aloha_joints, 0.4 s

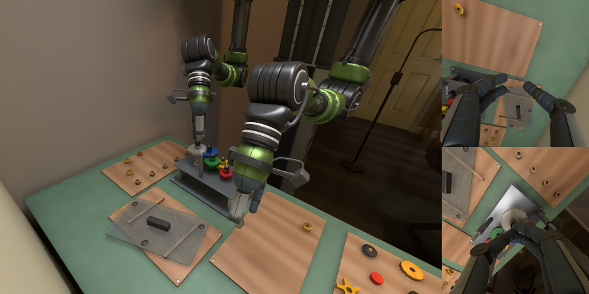R joints -14 -3 120 19 -81 153, 461 -87 162, 0 0 -100, -71 -70 0, 0, tips 0 -3 145, 12 5 146, -12 5 146. L joints -9 14 97 -12 -73 -161, 607 163 152, 0 0 -100, 98 18 0, 26, tips 0 22 145, 12 -21 147, -12 -21 147. Torso joints 728. Base. Camera 853 271 459, -69 -49 -53, -61 79 6
[-0.152, 0.245, 1.691, -0.217, -1.268, -2.819, 0.21, 0.000, 0.022, 0.145, 0.012, -0.021, 0.147, -0.012, -0.021, 0.147, -0.251, -0.059, 2.092, 0.332, -1.409, 2.670, 0.00, 0.000, -0.003, 0.145, 0.012, 0.005, 0.146, -0.012, 0.005, 0.146, 0.728, 0.000, 0.000, 0.000]

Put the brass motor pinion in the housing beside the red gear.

[-0.152, 0.245, 1.690, -0.217, -1.267, -2.818, 0.21, 0.000, 0.023, 0.145, 0.012, -0.021, 0.146, -0.012, -0.021, 0.147, -0.243, -0.054, 2.105, 0.333, -1.429, 2.674, 0.00, 0.000, -0.004, 0.144, 0.012, 0.005, 0.145, -0.012, 0.005, 0.145, 0.728, 0.000, 0.000, 0.000]
